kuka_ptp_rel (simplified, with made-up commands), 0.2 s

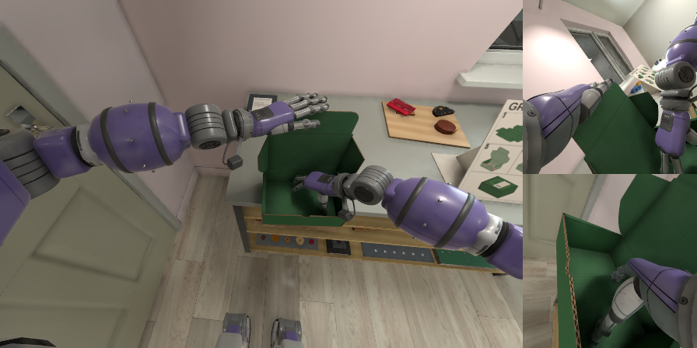R joints 52 49 -69 101 54 -37 -3, 426 -119 815, 2 2 -100, 61 79 3, 96, tips 15 -12 123, 24 105 124, 7 107 125, -10 41 66. L joints 77 44 -81 110 38 -15 29, 481 -40 1027, 30 -50 -81, -42 69 -59, 30, tips 57 -103 74, 27 -143 97, 4 -153 102, -18 -145 97. Torso joints 500. Base. Head 5 55. Camera 116 6 1383, 57 5 -82, 9 -100 0

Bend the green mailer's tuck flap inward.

R: PTP_REL {A1 -0.05, A2 -0.09, A3 -0.12, A4 -0.36, A5 0.27, A6 0.20, A7 -0.29}
R: GRIP(88.8)
R: SET_middle({middle_x -0.8, middle_y -1.9, middle_z -0.3})
L: PTP_REL {A1 -5.31, A2 0.31, A3 3.21, A4 2.94, A5 -4.67, A6 -1.85, A7 1.46}
L: GRIP(29.4)
